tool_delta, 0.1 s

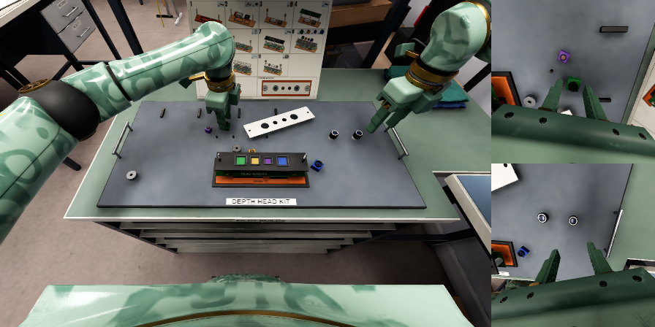R 333 341 324, -2 100 1, 95 1 31, 50. L -62 410 406, 0 100 0, 23 0 97, 38. Base. Head 0 58. Camera 453, 0 85 53, 100 0 0

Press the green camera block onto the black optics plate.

R500500500 L500501513500500500500 B500500500 E500499
